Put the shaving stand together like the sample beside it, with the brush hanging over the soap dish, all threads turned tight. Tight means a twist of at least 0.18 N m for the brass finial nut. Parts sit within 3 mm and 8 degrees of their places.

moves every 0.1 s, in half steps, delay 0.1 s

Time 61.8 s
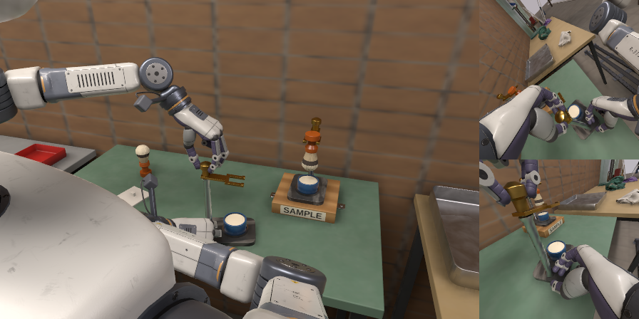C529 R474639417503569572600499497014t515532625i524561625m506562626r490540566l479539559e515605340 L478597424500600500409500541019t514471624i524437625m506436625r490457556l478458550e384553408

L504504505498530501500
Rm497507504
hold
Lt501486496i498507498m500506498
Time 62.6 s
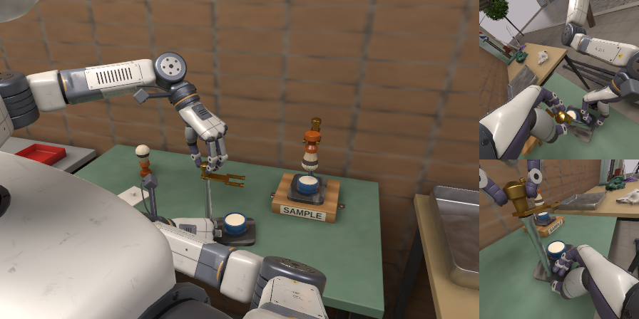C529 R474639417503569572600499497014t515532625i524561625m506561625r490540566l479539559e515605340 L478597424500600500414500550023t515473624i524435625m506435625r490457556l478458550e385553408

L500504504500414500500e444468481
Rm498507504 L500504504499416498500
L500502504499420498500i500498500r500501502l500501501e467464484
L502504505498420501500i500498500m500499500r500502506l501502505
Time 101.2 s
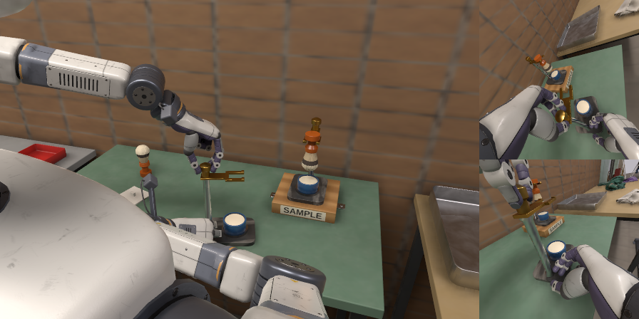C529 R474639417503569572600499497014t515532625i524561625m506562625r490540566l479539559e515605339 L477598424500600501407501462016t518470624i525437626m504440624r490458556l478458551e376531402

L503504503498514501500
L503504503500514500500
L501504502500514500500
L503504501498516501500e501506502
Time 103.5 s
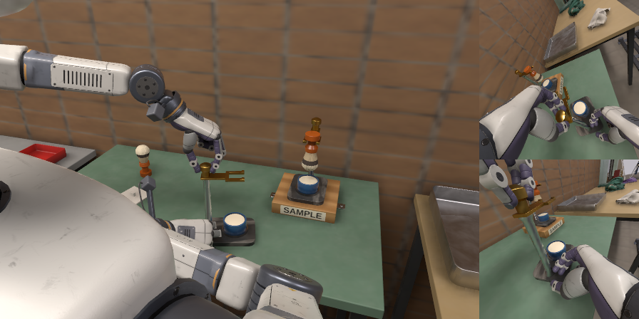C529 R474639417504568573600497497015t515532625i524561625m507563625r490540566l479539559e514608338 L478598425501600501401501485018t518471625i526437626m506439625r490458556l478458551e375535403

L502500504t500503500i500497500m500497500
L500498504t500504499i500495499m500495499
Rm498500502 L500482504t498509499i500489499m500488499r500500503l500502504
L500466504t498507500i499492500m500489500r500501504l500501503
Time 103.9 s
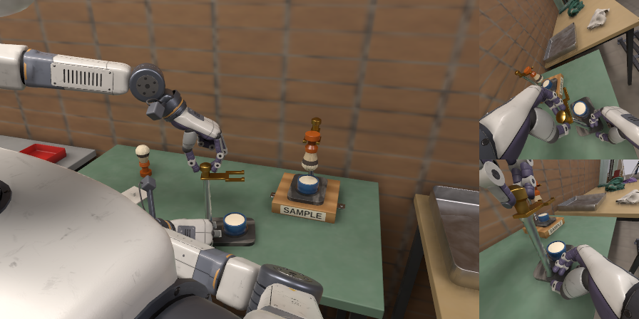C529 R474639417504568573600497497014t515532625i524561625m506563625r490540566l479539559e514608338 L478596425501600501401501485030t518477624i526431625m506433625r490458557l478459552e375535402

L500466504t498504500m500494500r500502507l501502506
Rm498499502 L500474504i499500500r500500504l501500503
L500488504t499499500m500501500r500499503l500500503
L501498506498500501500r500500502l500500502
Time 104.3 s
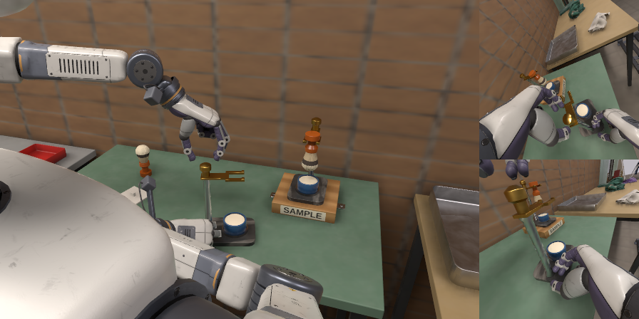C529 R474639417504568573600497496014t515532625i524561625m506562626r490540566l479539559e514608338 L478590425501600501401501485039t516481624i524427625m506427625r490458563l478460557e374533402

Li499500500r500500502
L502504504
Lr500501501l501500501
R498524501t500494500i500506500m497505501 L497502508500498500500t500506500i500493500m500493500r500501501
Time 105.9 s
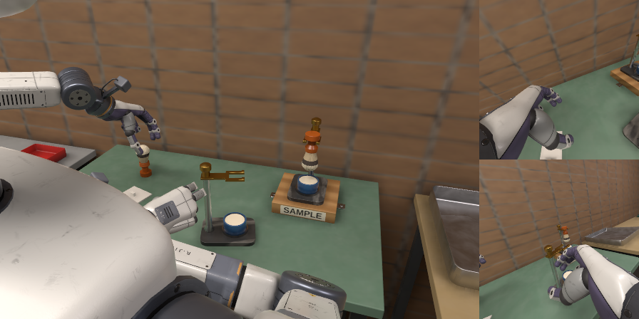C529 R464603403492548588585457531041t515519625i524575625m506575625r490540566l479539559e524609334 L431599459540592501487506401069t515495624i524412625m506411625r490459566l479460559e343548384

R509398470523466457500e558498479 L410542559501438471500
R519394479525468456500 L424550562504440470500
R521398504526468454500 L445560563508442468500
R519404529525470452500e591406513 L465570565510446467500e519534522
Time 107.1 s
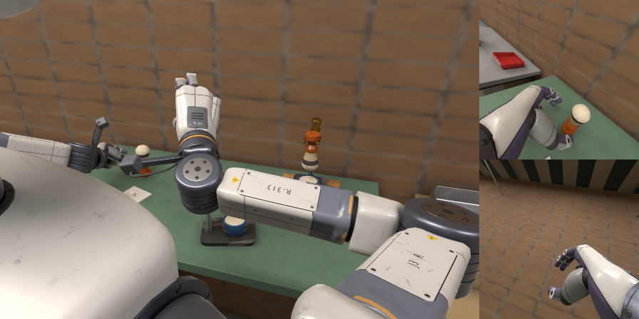C529 R470557412475525593510405529041t515519625i524575625m506575625r490540566l479539559e558576332 L410627490560558555568500427069t515495624i524412625m506411625r490459566l479460559e350564390

hold
R500500500
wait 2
L498498496
L498498495
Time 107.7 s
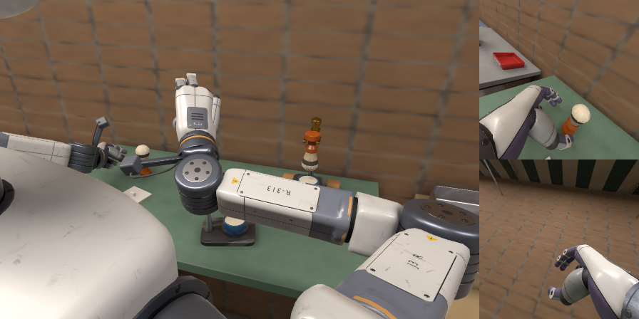C529 R470557412475525593510405528041t515519625i524575625m506575625r490540566l479539559e558576332 L410627490560558555568500427069t515495624i524412625m506411625r490459566l479460559e350564390

L498498496
hold
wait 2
Lt500501500i500498500m500503500
Lt500506501i497493501m499517493
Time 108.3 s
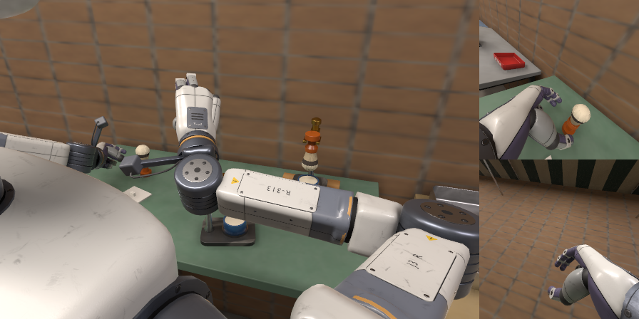C529 R470557412475525593510405528041t515519625i524575625m506575625r490540566l479539559e558576332 L410627489560558555568500427069t515495624i524412625m506411625r490459566l479460559e349563390

Lt500512500i494488500m499539474
Lt500514499i494487499m500539457
Lt500511498i495490498m500524464
hold
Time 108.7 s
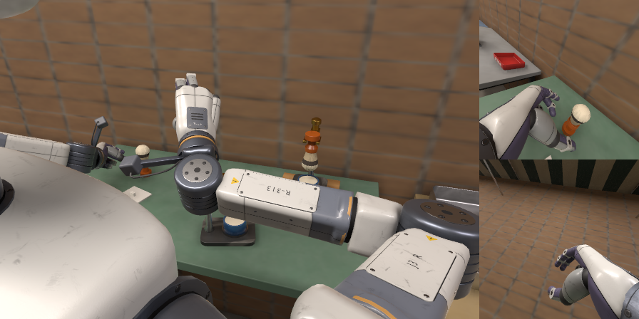C529 R470557412475525593510405528041t515519625i524575625m506575625r490540566l479539559e558576332 L410627489560558555568500427069t515509624i518397625m505453590r490459566l479460559e349563390

Li498499499m501502493
Lm501501494
Lt500497501i499503501
L507506506t500488501i500512500m500500497e506512504
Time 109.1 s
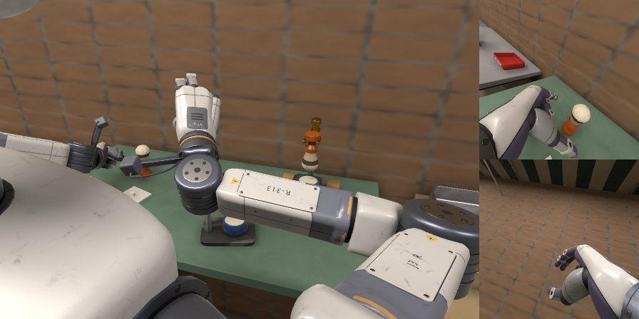C529 R470557412475525593510405528041t515519625i524575625m506575625r490540566l479539559e558576332 L410627489560558555568500427070t515512623i515398625m506457576r490459566l479460559e349563390

L516514511t500489501i500511500e511524506
L521520517t500487500i500510499e521528513
L522524521t500489500i500511500e527528517
L524524520t500487500i500513500e526528515
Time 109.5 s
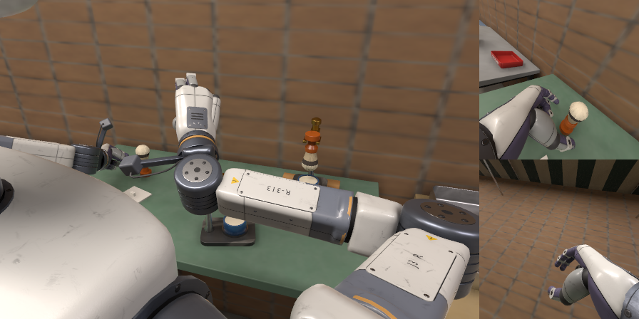C529 R470557412475525593510405528041t515519625i524575625m506575625r490540566l479539559e558576332 L413630492560558555568500427049t515498624i515411625m506457574r490459566l479460559e353569392

L523522518t500487500i500511500e525530513
L518516516i500505500e522524510
L512512512i500506500m500500499r500500499e516520506
L508508508t500501500i500501500m500499500r500501500e511514504
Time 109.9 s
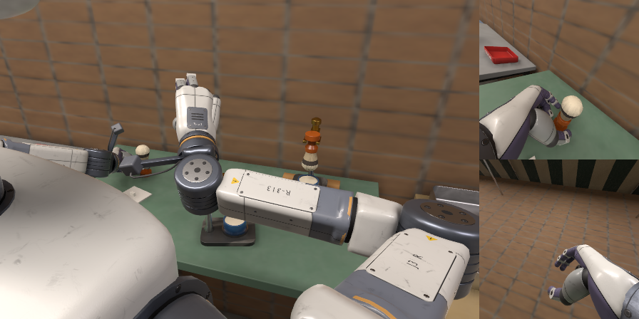C529 R470557412475525593510405528041t515519625i524575625m506575625r490540566l479539559e558576332 L417634496560559555568500427030t515485624i515423625m506457574r490459566l479460559e357573394

L504506505t500496499i500506499m500500499e508514503
Lt500499500i500498500m500500501
hold
Lr500499500
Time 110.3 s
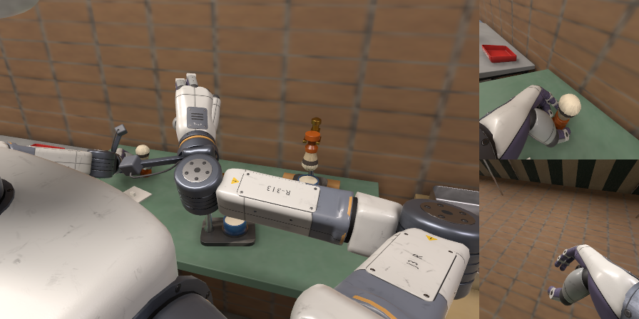C529 R470557412475525593510405528041t515519625i524575625m506575625r490540566l479539559e558576332 L419636497560559555568500427026t515482624i515426625m506457574r490460566l479460559e359576394

hold
Lt500496500i500503500
Lt500495500i500505500
Lt500495500
Lt500495500i500505500
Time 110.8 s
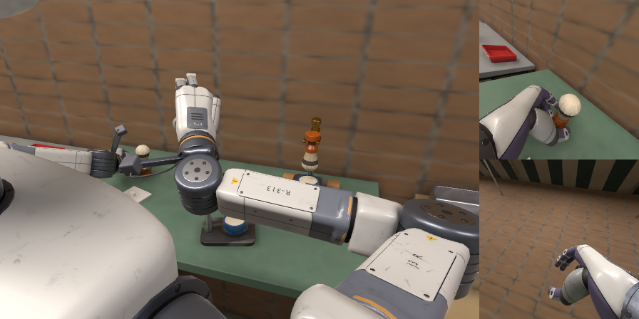C529 R470557412475525593510405528041t515519625i524575625m506575625r490540566l479539559e558576332 L419636497560558555568500427022t515479624i515428625m506457575r490460566l479460559e359576394

Lt500496500i500505500
Lt500496500i500505500
Lt500498499i500502499
Lt500491498i501509498m500500498r500500498l500500499
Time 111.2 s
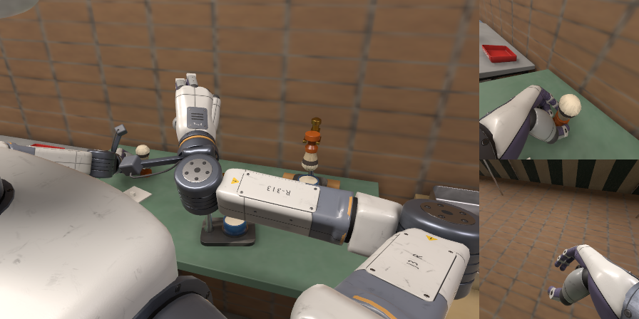C529 R470557412475525593510405528041t515519625i524575625m506575625r490540566l479539559e558576332 L419635497560558555568500427017t515476625i515431626m506456575r490460566l479460559e359576394

Lt501483495i502516495m500500497r500500497l500500497
Lt502480495i503519495m500500497
Li503519494m500500497r500500497l501500497
Li502519494m500500497r500500497
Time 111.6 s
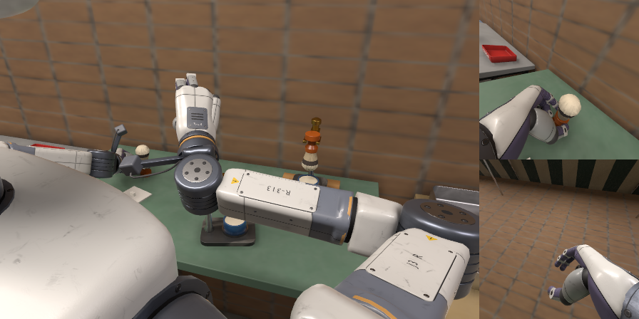C529 R470557412475525593510405528041t515519625i524575625m506575625r490540566l479539559e558576332 L419636497560558555568500427015t515474624i517432625m506456571r490460563l479460556e359576394

Lm500500497l501499498
Lm500500497r500500497l500500498
hold
R501500502497500499500t500496500i500504500m500504500 Lm500500497r500499497l500500498
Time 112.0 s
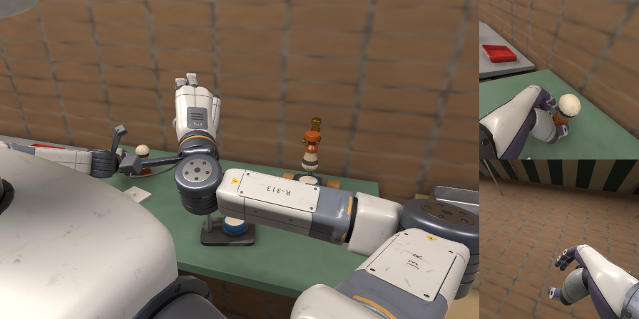C529 R470557412475525593510405528041t515519625i524575625m506575625r490540566l479539559e558576332 L419635497560558555568500427015t515474624i515432625m506456568r490460560l479460554e359576394

R522498516486506497500t500486500i500514500m500514500 L502486499498500501500
R550496535471514493500e520448496 L505468496496500500500m500500497r500499498l500499498e489492494
R559496540466516493500e522436495 L516448486486502493500
R550498530472514495500e514444496 L526438474474506485500
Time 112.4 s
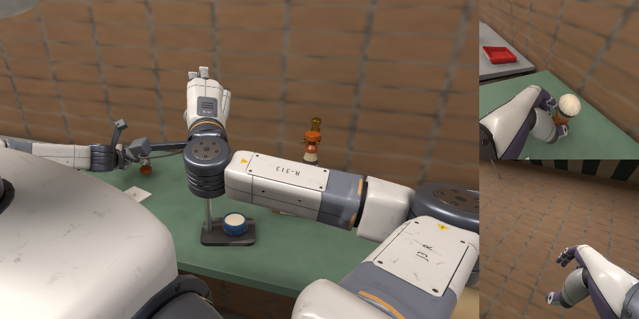C529 R479557418483542589510411544067t515506625i524588625m506588625r490540566l479539559e562567332 L420630495561560552568495427015t515474624i515432625m506456564r490459557l478459552e356573394

R530498519483508496500e509470496 L539434463462510477500m500499498r500499499l500499499
R511498506 L548440455453510473500e491468500
R502500499497502499500 L557440451448512470500e498482501
L563438444443514468500r499499499
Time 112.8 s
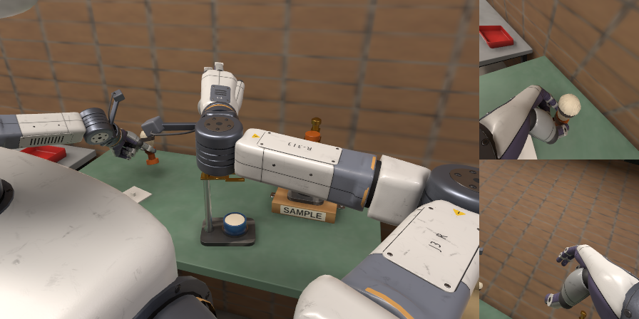C529 R483557420487549586510414551068t515505625i524589625m506588625r490540566l479539559e563563331 L431616485576560527558458430015t515474624i515432625m506455563r490458556l478458551e354566393

R498500501500500500500 L568434440439516466500
L569432439436516465500
L571432438436516464500
L571436438438516464500
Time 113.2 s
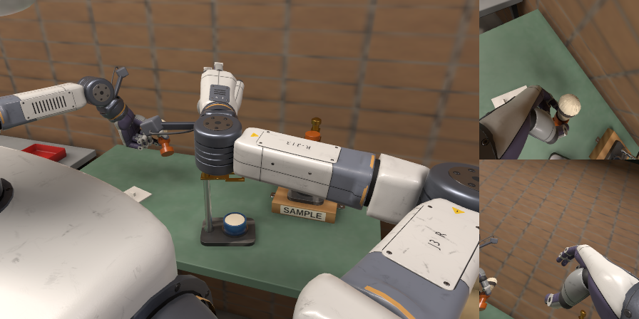C529 R483557420487549586510414551068t515505625i524589625m506588625r490540566l479539559e562563331 L444602473589546497538422450015t515474624i515432625m506455562r490457556l478458551e357564396

L569438439438516464500
L569438437436516465500
L570440436436516465500e544510520
L572440436436514465500e544512520
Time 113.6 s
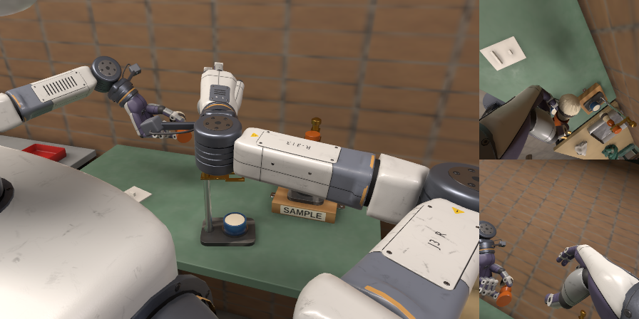C529 R483557420487549586510414551068t515505625i524589625m506588625r490540566l479539559e562563331 L462585456595507471506400495015t515474624i515432625m506455562r490457556l478458551e368565402

L569442437440514467500
L567444438440514467500
L556454449450512471500
L542468462464510478500
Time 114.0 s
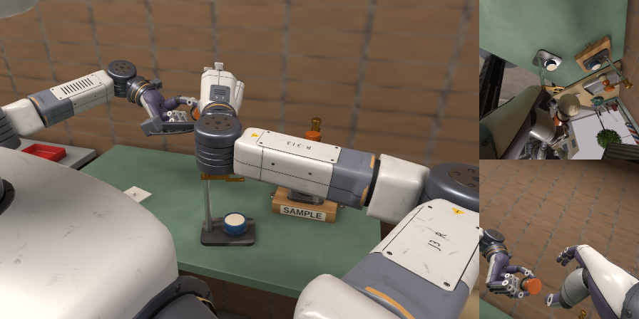C529 R483557420487549586510414551068t515505625i524589625m506588625r490540566l479539559e562563331 L476572443590472466485408537015t516474624i515432625m506455562r490457556l478458551e376570404

L523480477479506487500e518528501
L509492490491502495500
R500500500
hold
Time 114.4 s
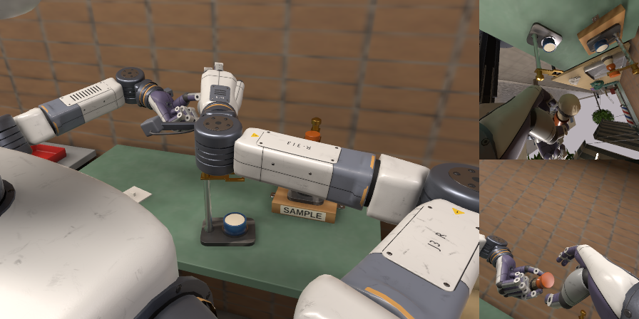C529 R483557420487549586510414550068t515505625i524589625m506588625r490540566l479539559e562563331 L479569440587463467481413546015t516474624i515432625m506455562r490457556l478458551e378574404

Lt500481494
R500502504t500505500i500494500m500495500
R498508516
R497514528i500494500m500495500
R495518533t500504500i500495500m500495500
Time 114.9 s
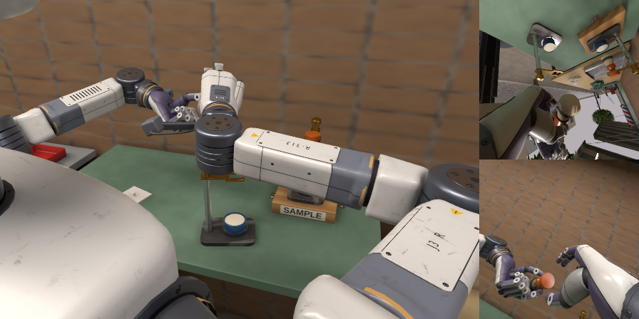C529 R483558422487549586510414550060t515509625i524583625m506584625r490540566l479539559e561564332 L479569440587463467481413546015t514474624i515432625m506455562r490457556l478458551e378574404

R495518533499500498500t500504500i500495500m500495500
R495514528t500504500i500495500m500495500
R496510521t500504500i500495500m500495500e491500508
R499508512t500504500i500495500m500495500
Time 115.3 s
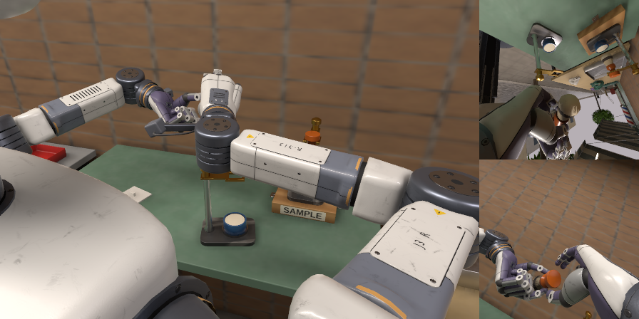C529 R482562429488550586509414551049t515513625i524578625m506578625r490540566l479539559e558566335 L479569440587463467481413546015t514474624i515432625m506455562r490457556l478458551e378574404

R501504506t500504500i500496500m500495500
Rt500504500i500496500m500495500
Rt500505500i500496500m500495500
R500500500498502501500t500505500i500496500m500495500
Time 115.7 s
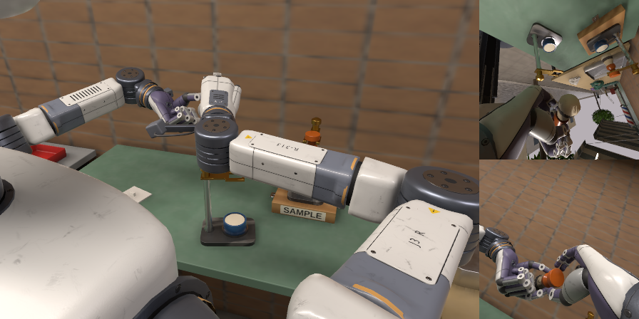C529 R482563430488550586509414551039t515518625i524572625m506572625r490540566l479539559e558566335 L479569440587463467481413546015t514474624i515432625m506455562r490457556l478458551e378574404

Rt500505500i500496500m500495500
R500498500500500500500t499500500i500496500m500495500
Rt500502500i500501500m500499500
R500500500t501512497i500497499m500496498r500501499
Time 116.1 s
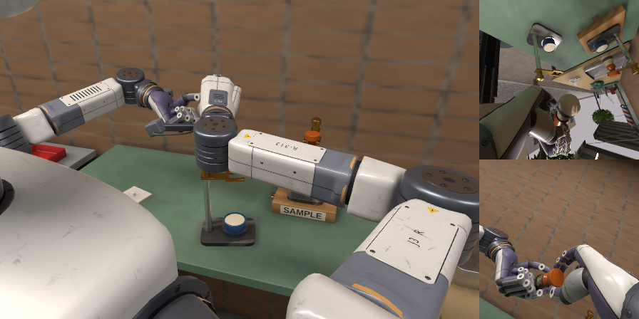C529 R482563430488550586510415551033t515519625i524568625m506568626r490540566l479539559e558566335 L479569440587463467481413546015t514474624i515432625m506455562r490457556l478458551e378574404

Rt502524494i499492498m500492496r500500497l500500497
Rt502530491i498487497m499487495l501500497
Rr500500497
Rt502528491i498486496m499486495r500500497l501501498
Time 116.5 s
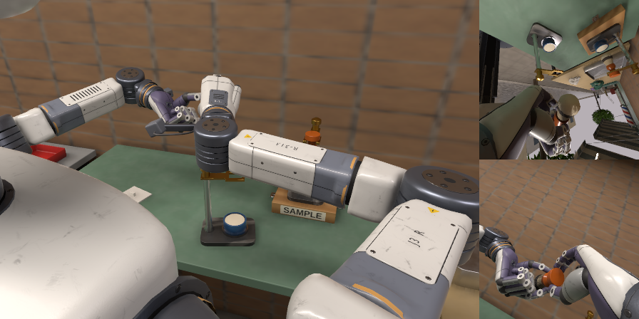C529 R482563430488550586510415551030t515523624i523568625m506568625r490540563l479539557e558566335 L479569440587463467481413546015t515474624i515432625m506455562r490457556l478458551e378574404

Rr500500497l501501498
Rr500500497l500500498
Rr500500497l500500498
Lt502481495
